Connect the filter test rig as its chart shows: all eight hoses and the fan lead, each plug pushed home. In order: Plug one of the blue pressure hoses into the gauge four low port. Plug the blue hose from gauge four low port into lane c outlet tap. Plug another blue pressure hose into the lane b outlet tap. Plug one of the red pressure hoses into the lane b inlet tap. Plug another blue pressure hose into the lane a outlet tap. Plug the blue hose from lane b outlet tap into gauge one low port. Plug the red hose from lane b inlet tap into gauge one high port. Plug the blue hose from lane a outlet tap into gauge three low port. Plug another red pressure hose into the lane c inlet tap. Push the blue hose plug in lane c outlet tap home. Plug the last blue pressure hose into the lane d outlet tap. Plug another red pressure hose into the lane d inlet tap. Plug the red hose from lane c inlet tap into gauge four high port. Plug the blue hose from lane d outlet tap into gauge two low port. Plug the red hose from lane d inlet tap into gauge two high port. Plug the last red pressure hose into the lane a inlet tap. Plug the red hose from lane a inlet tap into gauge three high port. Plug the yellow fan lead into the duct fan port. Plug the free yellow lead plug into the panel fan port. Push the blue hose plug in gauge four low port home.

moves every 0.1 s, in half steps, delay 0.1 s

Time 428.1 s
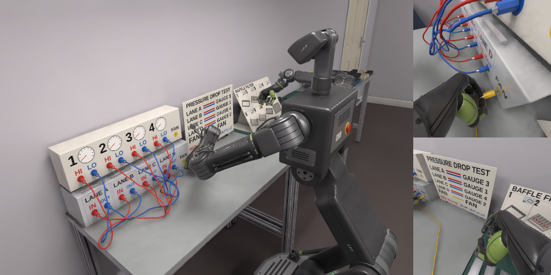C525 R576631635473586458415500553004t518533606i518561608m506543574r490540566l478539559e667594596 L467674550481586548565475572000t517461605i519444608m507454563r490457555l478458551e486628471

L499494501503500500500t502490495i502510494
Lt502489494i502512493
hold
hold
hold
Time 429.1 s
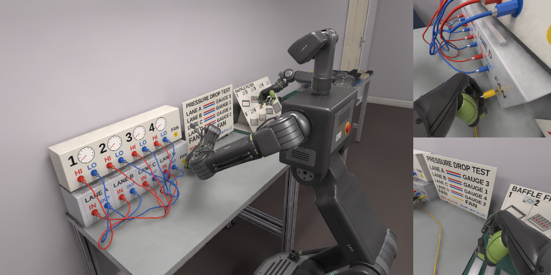C525 R576631635473586458415500553004t518533606i518561608m506543574r490540566l478539559e667594596 L467674550481585549565474572000t517460605i519444608m507454563r490457555l478458551e486628470

hold
hold
hold
hold
L494496503
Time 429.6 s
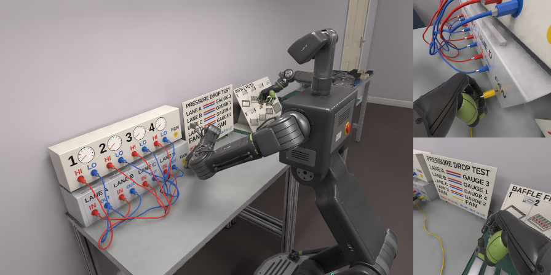C525 R576631635473586458415500553004t518533606i518561608m506543574r490540566l478539559e667594596 L467674550481585549565474572000t517460605i519444608m507454563r490457555l478458551e486628470

L490494507
L487492512
L487492512
L485492514
L484492515501500501500
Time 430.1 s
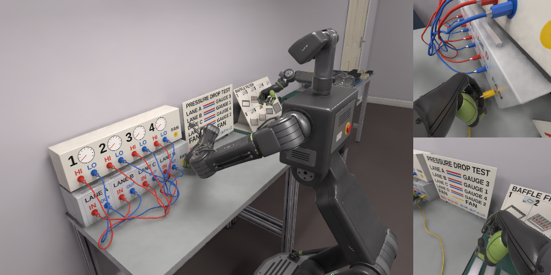C525 R577630635473586458415500553004t518533606i518561608m506543574r490540566l478539559e667594596 L466673552481585548564474572000t516460605i519444608m507454563r490457555l478458551e487627472

L484494515
L485492514
hold
hold
L491492505
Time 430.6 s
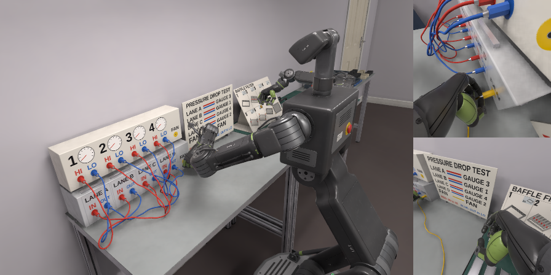C525 R577630635473586458415500553004t518533606i518561608m506543574r490540566l478539559e667594596 L465674552481586548564474572000t516459604i519444608m507454563r490457555l478458551e487627473

L496494498
L500496494
L503496492e495494494
L503496492
hold
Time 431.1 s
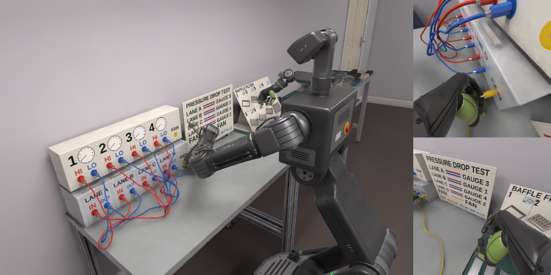C525 R576631636473586458415500553004t518533606i518561608m506543574r490540566l478539559e667594596 L465674551480585549565474572000t518460605i519445608m507454563r490457555l478458551e486627471

hold
Lt501491496i502510494m500501501r500500501l500500501
Lt500499499i501503497m500501504r500502504l500500503
Lt500507502i500494499m499500507r500502508l501502506
Lt500510502i499492500m499501507r500502508l501502505
Lt500510502i499491500
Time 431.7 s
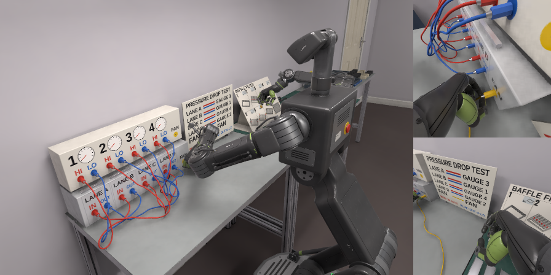C525 R576631636473586458415500553004t518533606i518561608m506543574r490540566l478539559e668594596 L466673551481585549565474572000t518464606i519442607m506455568r490459561l478460555e486627471

Lt500505500i499495500m500500502r500501503l500500502
Li500499500m500500502l500500502
Lm500500502
L512492489500502500500i500501500m500500502
L530478474500504500500m500500502l500501501
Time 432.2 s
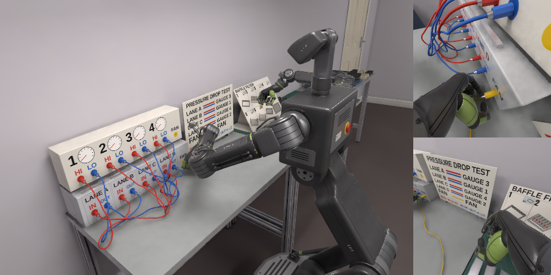C525 R576631636473586458415500553004t518533606i518561608m506543574r490540566l478539559e668594596 L466673551481585549565474572009t518471606i518435608m506456573r490460566l478460558e486627470

L556462466497514503500
L582450470494528505500
L594448483493542507500e490484495
L593452500493550507500l501500500e493478510
L590460511493554507500t500498499i500501499e497478520
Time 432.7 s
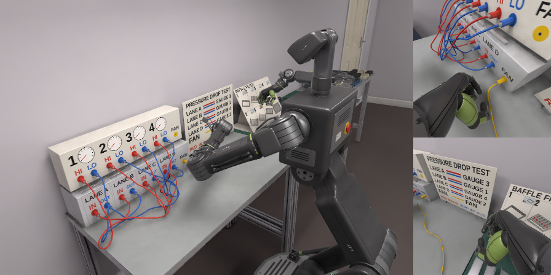C525 R576630635473586458415500553004t518533606i518561608m506543574r490540566l478539559e668594596 L486662545489587549581480554009t518471606i518436608m506456574r490460566l478461559e484624467

L590466520494558508500t500494498i501505498m500500498r500499499l501500499e498480524
L586470524497560508500t500498499i500502499m501500500r500499500l501500500e499480525
L583474526498560507500t500495498i501505498m500500498r500500498l500500499
L583480529500560506500t500500501i500500501m500500501r500500501l500500501
L583486532500560506500t500499500i500503500m499500500r500500499l499500500
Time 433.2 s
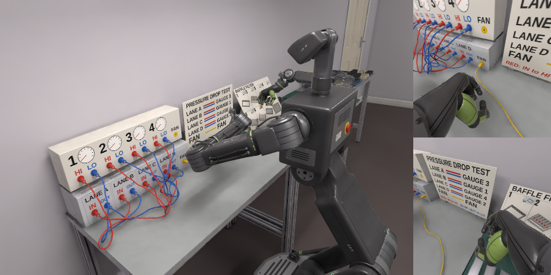C525 R576631635473586458415500553004t518533606i518561608m506543574r490540566l478539559e667594596 L510655552509588546599488504002t518466604i519440606m506456573r490460565l479461559e484620474

L581490533503560506500t499503502i499498502m500500502r500500501l500500501e505484526
L580494535503560506500t500501501i500499501m500500501
L582498538501560504500t500501501i500499501
L582504541503560503500
L582508541504558502500e515494530
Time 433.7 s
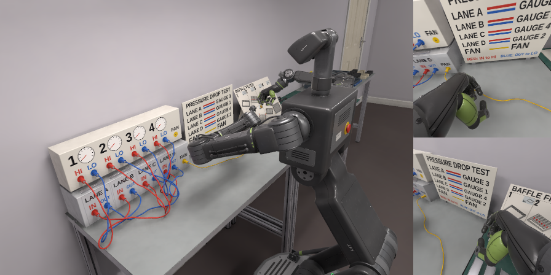C525 R576631636473586458415500553004t518533606i518561608m506543574r490540566l478539559e667594596 L533654562528589536586494449004t518467606i518439608m506457574r490460566l479461560e486617481

L581512542506558503500e516490534
L581514545506558503500
L584520545504556502500
L585526546504556502500
L585530549503556500500e539492553
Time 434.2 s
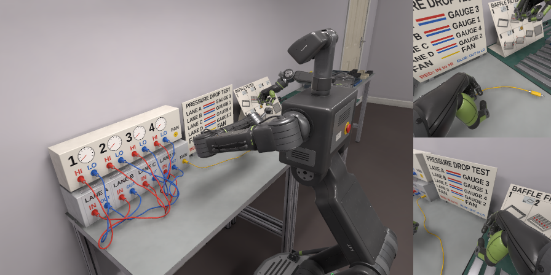C525 R576631635473586458415500553004t518533606i518561608m506543574r490540566l478539559e667594596 L557658575541589520547498412004t518467606i518439608m506457574r490460566l479461560e493616492

L583536551503554500500e548488559
L582544552503552500500e563508558
L579550552501548499500e578538550
L575550550501542499500e589556542
L561544539501534499500e585550532
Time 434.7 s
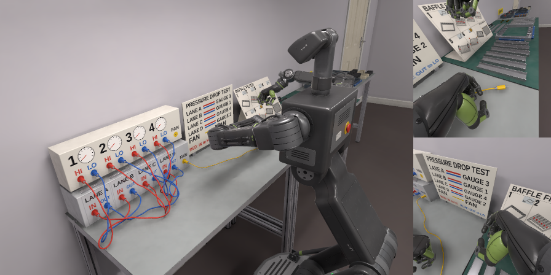C525 R576631636473586458415500553004t518533606i518561608m506543574r490540566l478539559e667594596 L579670589545589499499499400004t518467606i518439608m506457574r490460566l479461560e510621507

L543532525500522497500e567528527
L524518513499512499500e542510518
L508508503
L501500499
hold
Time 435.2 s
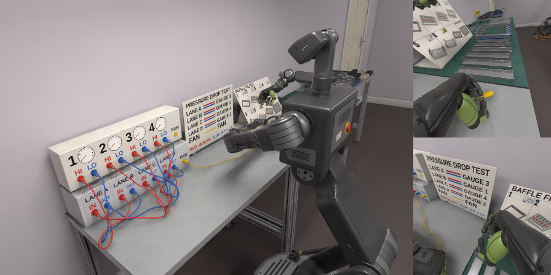C525 R576631636473586458415500553004t518533606i518561608m506543574r490540566l478539559e667594596 L587677594545589491483499401004t518467606i518439608m506457574r490460566l479461560e520625511

hold
hold
L500508506503502500500
L498516513
L498518513501502501500
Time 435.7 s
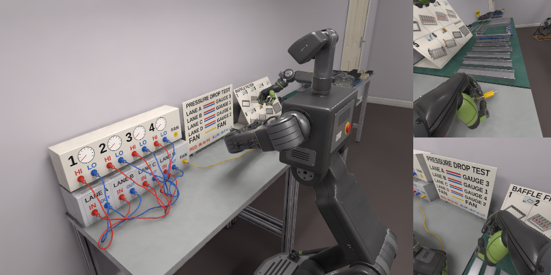C525 R576631635473586458415500553004t518533606i518561608m506543574r490540566l478539559e667594596 L587679596545589492483500402004t518467606i518439608m506457574r490460566l479461560e522626511

L500518508
L501514504
L501510501
L509504497
L514504495
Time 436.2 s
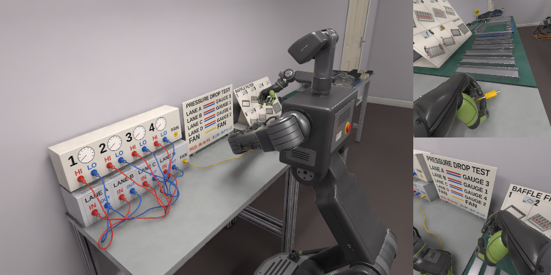C525 R576631635473586458415500553004t518533606i518561608m506543574r490540566l478539559e667594596 L587683598545589492482500402004t518467606i518439607m506457574r490460566l479461560e525627512

L514504495
Li499499501
Lt499501501
Lt499496501i500504501
Lt500496501
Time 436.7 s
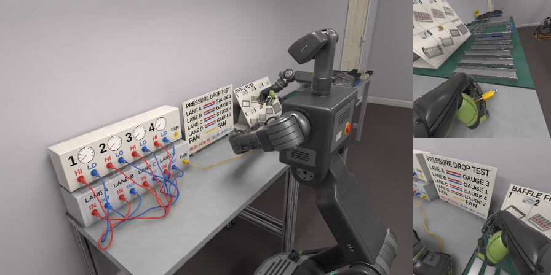C525 R576631635473586458415500553004t518533606i518561608m506543574r490540566l478539559e667594596 L589682598545589492482500402003t518466606i518440608m506457574r490460566l479461560e526627512

L500504494500500500500i501505500
Lt500498499i500503499
Lt501493496i502507496m500500497r500500498l500500498
Lt501489493i502511493r500500497l501500497
L500502494t501488493i502511493m500500497
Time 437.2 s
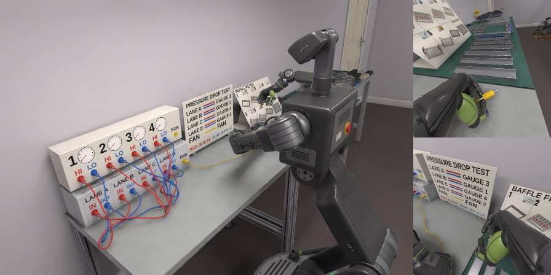C525 R576631636473586458415500553004t518533606i518561608m506543574r490540566l478539559e667594596 L589683598545589492482500402000t518462604i519445606m506457572r490460564l479461558e526628512

L500488497t500492497i501507497m500500497r500500497l501499497
L500472497t500494498i501506498m500500497r500500497
L500458497t500498500i500503500m500500497l500500498
L499456496t501497499i501504499m500500497r500500497l500500498
L500470497t501496498m500500497l500500498
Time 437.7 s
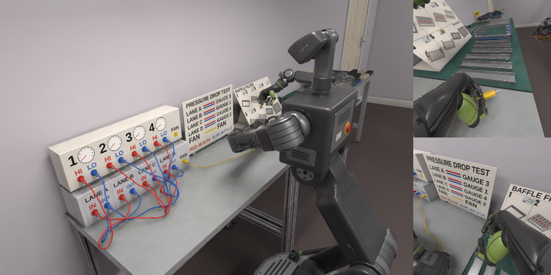C525 R576631636473586458415500553004t518533606i518561608m506543574r490540566l478539559e667594596 L589676598545589492482500402000t518462605i519444607m506456567r490460560l479460554e523625513

Lm500500497r500499497l500499498
hold
Li500505497m500499498l500499498
L497496494500498500500m500499498r499499499
L485482490500490500500
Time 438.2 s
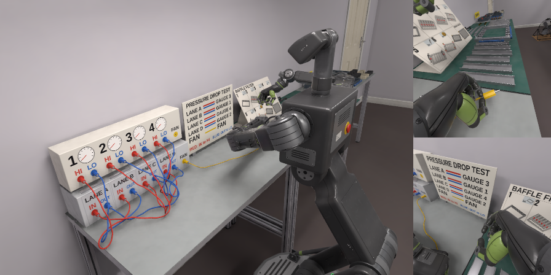C525 R576631636473586458415500553004t518533606i518561608m506543574r490540566l478539559e667594596 L589675598545589492483500401000t518462605i519445607m506456563r490459557l478459551e523624513

L469468485500478500500e459482489
L451454477500466500500r500499499l500499500
L437444471500456500500t500495498
L429440465500452500500t500493498i501506497r500499499
L429442463500454500500t501492497i502508496
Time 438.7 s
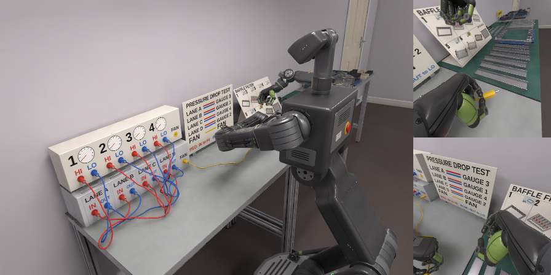C525 R576631635473586458415500553004t518533606i518561608m506543574r490540566l478539559e667594596 L575663592544589507516500401000t517462605i519445607m506455563r490458556l478458551e507620505

L428446461499454501500t501491496i502509495
L426450460497454500500t502490495i502510494
L425454458497454500500t502489494i502511493e465488472
L425458455497452500500i501511493e468484475
L425462455496452501500
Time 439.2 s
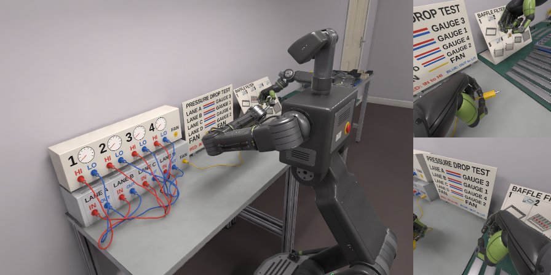C525 R576631636473586458415500553004t518533606i518561608m506543574r490540566l478539559e667594596 L555649582537589525557499418000t517461605i519445607m506455563r490457556l478458551e496618496

L426466454494452500500
L426470454494452497500
L426472454494450497500e481488482
L425474453494448497500
L428478453496448496500
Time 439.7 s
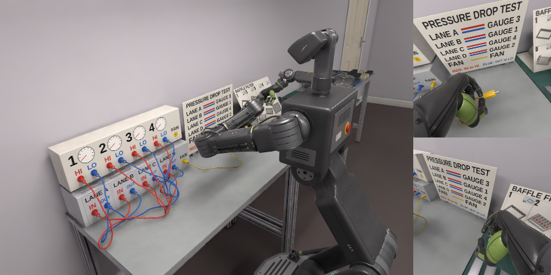C525 R576631635473586458415500553004t518533606i518561608m506543574r490540566l478539559e667594596 L534641570525590537588495452000t517461605i519445607m506455563r490457556l478458551e490616489

L428482453497448494500e485494481
L428484453497448494500e477470481
L429486451497448494500e471448481
L429488451497448494500e471440478
L428490453499448493500e472440474
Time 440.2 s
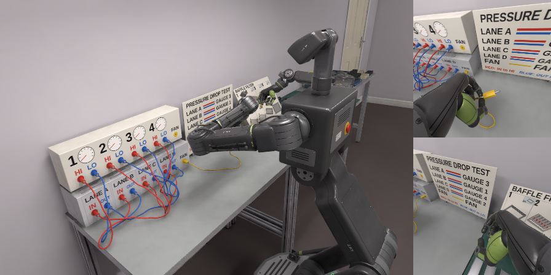C525 R576631635473586458415500553004t518533606i518561608m506543574r490540566l478539559e667594596 L514637558510589545599490499000t517461605i519445607m506455563r490457556l478458551e483607483

L425492455500448494500e474444470
L423496457502448493500t502491496i502509495r500499500e481464471
L421496459503450492500t502492496i502508496m500499500
L418500465503452492500t501493497i501507496
L413502472504452493500t501496498i500505497
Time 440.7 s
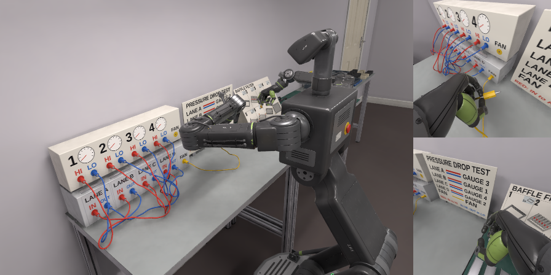C525 R576631635473586458415500553004t518533606i518561608m506543574r490540566l478539559e667594596 L492636547494588548588482545000t518461605i520445608m506455563r490457556l478458551e478600473

L408508485507456493500
L407510500509460495500e496500487
L412514517506468497500
L424516533504478499500t501494497i500507496
L447514534503488497500t501493497i500508496
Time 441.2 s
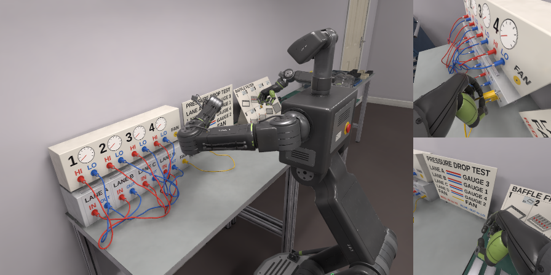C525 R576631635473586458415500553004t518533606i518561608m506543574r490540566l478539559e668594596 L467640549482586548567475570000t518462605i519445607m506455563r490457556l478458551e478602472

L468508525501494499500t501491496i501509495
L487502512t501490495i502510495
Lt502492496i502508496
Lt501496498i501505497r500500499
L501498499501500501500
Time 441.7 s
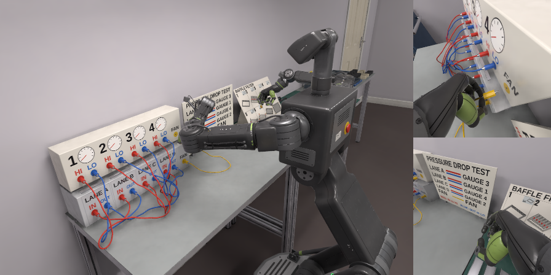C525 R576631635473586458415500553004t518533606i518561608m506543574r490540566l478539559e668594596 L463642553481586548565474572000t518461605i520445608m506455563r490457556l478458551e479602474

hold
Lt501495498
L500498497
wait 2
L496498501
L491496505
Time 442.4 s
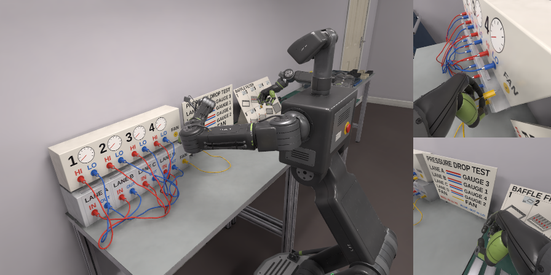C525 R576631635473586458415500553004t518533606i518561608m506543574r490540566l478539559e668594596 L463642553480585548565474572000t517462606i519445608m506455563r490457555l478458551e479602475

L491496508
L490496507
L490496507
L490496507
L493492504
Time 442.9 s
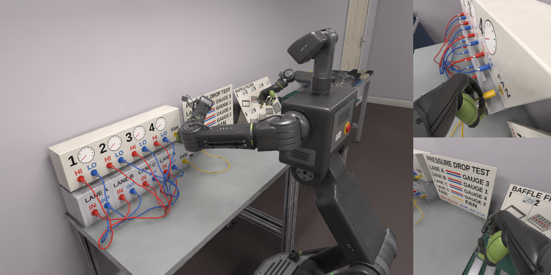C525 R576631635473586458415500553004t518533606i518561608m506543574r490540566l478539559e668594596 L460641556480585548565474572000t517462606i519445608m506455563r490457555l478458551e480601477

L497488500
L499486499t501494497i501506497
L497488500t501493497i501507497
L497492500t502492496i502508496
Lt502490495i502510494
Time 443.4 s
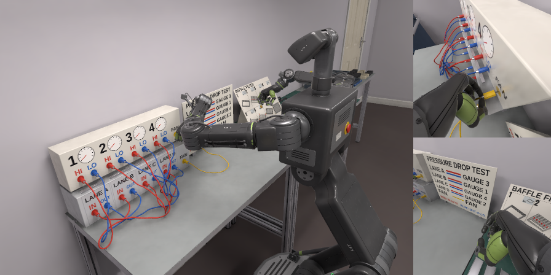C525 R576631635473586458415500553004t518533606i518561608m506543574r490540566l478539559e667594596 L459639556480585548565474572000t517461605i519445608m506455563r490457555l478458551e480600477

Lt502489495i502511494
Lt502489494i502512493
hold
hold
L500496500t502489494
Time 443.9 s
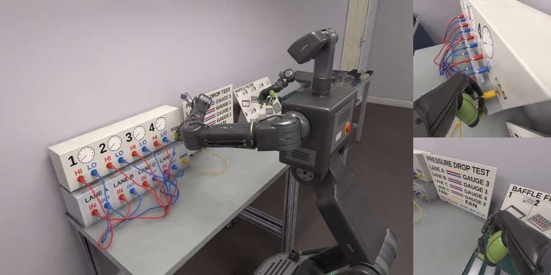C525 R576631635473586458415500553004t518533606i518561608m506543574r490540566l478539559e667594596 L459639556480585548565474572000t517460605i519445608m506455563r490457555l478458551e480600477

L499496501
L494494505
L491494511
L490494512
L487494512
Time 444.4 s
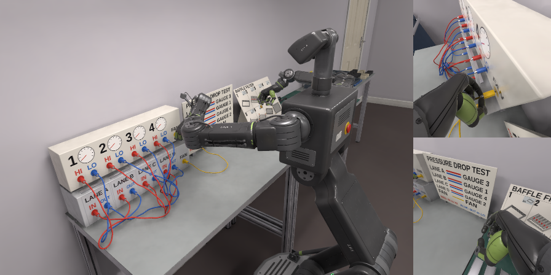C525 R577630635473586458415500553004t518533606i518561608m506543574r490540566l478539559e667594596 L459639558480586548564475572000t516460605i519445608m506455563r490457555l478458551e481600479

L485494514
L484492515
L485494514e503486509
L485492514e503486509
hold
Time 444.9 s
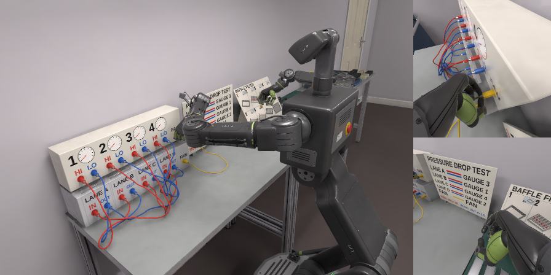C525 R577630635473587458415500553004t518533606i518561608m506543574r490540566l478539559e667594596 L458639559480586547564475572000t515460604i519444608m506455563r490457555l478458551e481599480

L490494510
L494494503
L499496496
L503498492
L505498490
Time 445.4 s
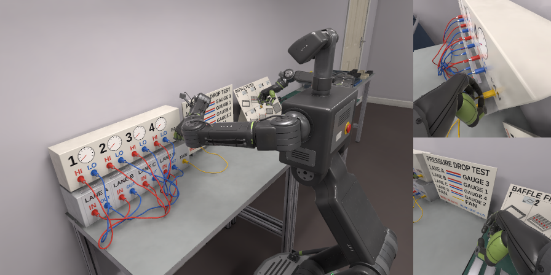C525 R576631636473586458415500553004t518533606i518561608m506543574r490540566l478539559e667594596 L458639558480585548564474572000t517460605i519444608m506455563r490457555l478458551e480599479

hold
Lt502494497i502509495
Lt501495498i501507496
Lt501493497i502509495
Lt501492496i502510494
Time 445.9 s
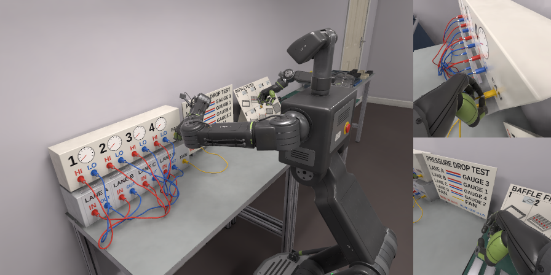C525 R576631636473586458415500553004t518533606i518561608m506543574r490540566l478539559e668594596 L458639558480585548565474572000t518460605i519445608m506455563r490457555l478458551e480599478

Lt501490495i502511493
Lt500492496i500510494m500501501r500500501
Lt499499499i498503496m500501505r500500503l500500502
Lt499507501i498495499m500503508r500502507l501503505
Lt500510503i499491500r500503508l501503507
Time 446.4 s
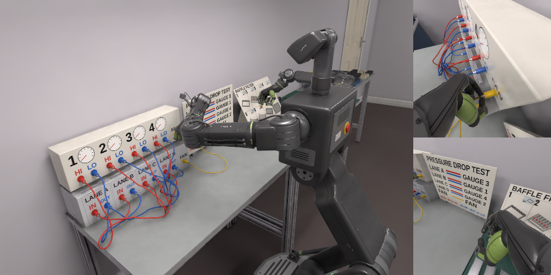C525 R576631636473586458415500553004t518533606i518561608m506543574r490540566l478539559e668594596 L458639558480585548565474572000t518462605i519444607m506456567r490458559l478459553e480599478

Lt500510503i499491501m500500506r500502506
Lt500505500i499495500r500501503l500500504
Li500499500m500499503r500500502
hold
L504492493
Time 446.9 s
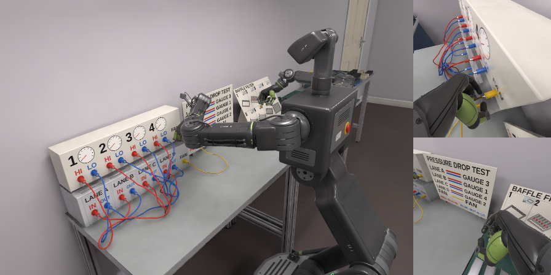C525 R576631635473586458415500553004t518533606i518561608m506543574r490540566l478539559e668594596 L458639558480585548565474572009t518471607i518436608m506457574r490460566l478461560e480599478

L513480488499500501500
L514468474497500503500
L510460458494502505500
L493464449491502508500
L469478447490500510500
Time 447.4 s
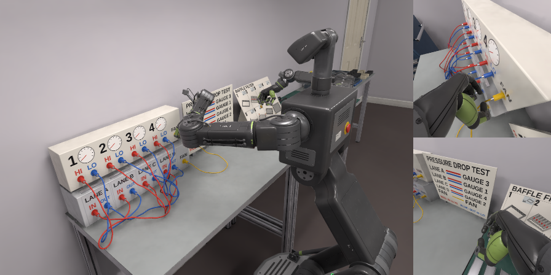C525 R576631635473586458415500553004t518533606i518561608m506543574r490540566l478539559e668594596 L460631550477586545566480572009t518471606i518436608m506457574r490460566l478461560e478596473

L452492455490498510500
L446504469491500508500e492490477
L452508482493500507500
L466506488494500505500
L482502492
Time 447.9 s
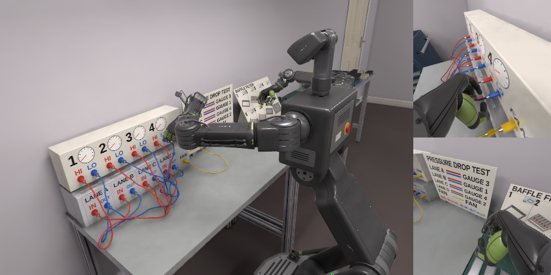C525 R576631635473586458415500553004t518533606i518561608m506543574r490540566l478539559e668594596 L448632542471588538567491573009t518471606i518436608m506457574r490460566l478461560e476594468

L493500496
hold
hold
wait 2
L496514501
L491528505500498500500
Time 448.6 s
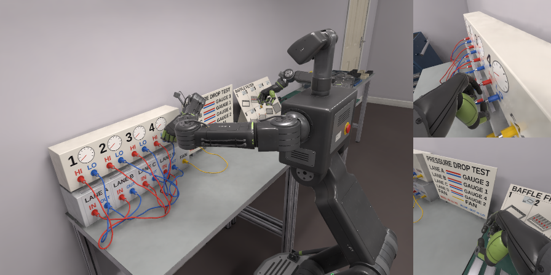C525 R576631635473586458415500553004t518533606i518561608m506543574r490540566l478539559e668594596 L446633542471588537567491574009t518471606i518436608m506457574r490460566l478461560e476595468

L493528507
L496520504
L497512500
L499504499
L499500499
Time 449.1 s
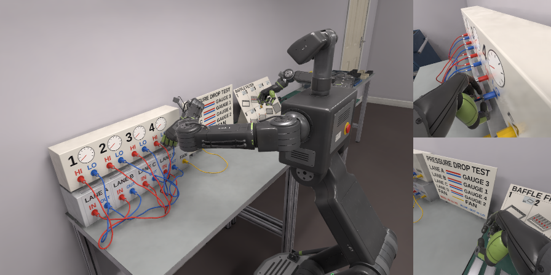C525 R576631635473586458415500553004t518533606i518561608m506543574r490540566l478539559e668594596 L445639544470588537567491574009t518471606i518436608m506457574r490460566l478461560e477598469

hold
hold
Lt500495500i500505500
hold
Li501505500
Lt500498500i501505500
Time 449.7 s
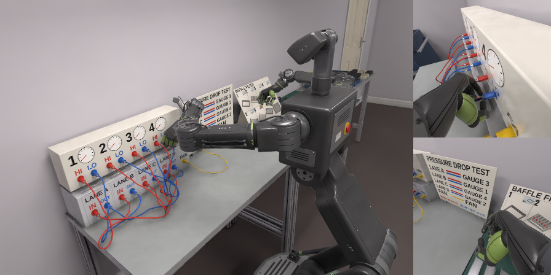C525 R576631635473586458415500553004t518533606i518561608m506543574r490540566l478539559e668594596 L445639544470588537567491574003t518466607i518440608m507457574r490460566l478461560e477598470

Li501505500
Lt500498500i500505500
Lt500502499i500501499
Lt501498498i501504497m500500499r500500499l501500499
Lt501496497i501505496m500500497r500500497l501500497
hold
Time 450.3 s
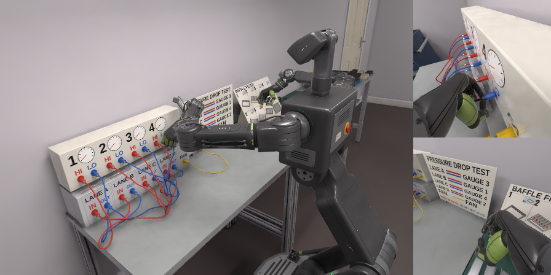C525 R576631635473586458415500553004t518533606i518561608m506543574r490540566l478539559e668594596 L445639544470588537567491574001t518466606i519444608m507457574r490460565l479461559e477598469

Lt500495498i501506497m500500497r500500497l501500497
Lm500500497r500500497l501500497
Lm500500497
Lt501495498m500500497r500500497l500500498
Lm500500497r500500497l500500498
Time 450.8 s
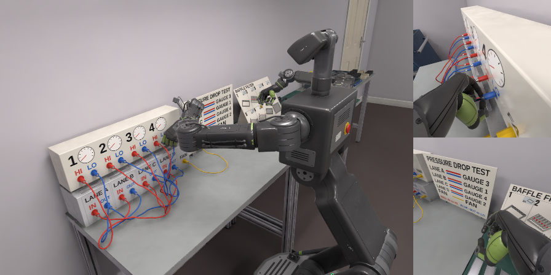C525 R576631635473586458415500553004t518533606i518561608m506543574r490540566l478539559e668594596 L445639544470588537567491574000t517465606i519445608m507456569r490460561l480461555e477598469

hold
Lm500500497r500499498l500499498
hold
L497496503t501494497i501506497m500499498
L493496507t501492496i501508496m500499498r499499499l500499499
L493494510t502491496i502509496
